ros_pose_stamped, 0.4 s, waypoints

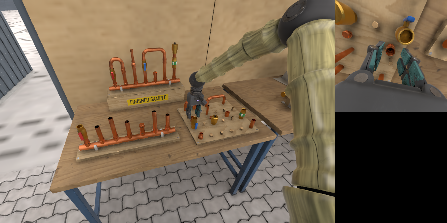R 826 -354 65, 0 0 -100, -3 100 0, 45. Base. Head -14 37. Camera 135 -22 649, 78 -19 -60, -24 -97 0
pose: {position: {x: 0.8262, y: -0.3541, z: 0.0646}, orientation: {x: -0.016, y: 1.000, z: 0.000, w: 0.001}}
gripper: {position: 0.0455}
base: {forward: 0.0000, left: 0.0000, turn_left: 0.000}
head: {pan: -0.243, tilt: 0.644}

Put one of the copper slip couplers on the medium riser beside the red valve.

pose: {position: {x: 0.8262, y: -0.3558, z: 0.0234}, orientation: {x: -0.016, y: 1.000, z: 0.000, w: 0.001}}
head: {pan: -0.242, tilt: 0.645}
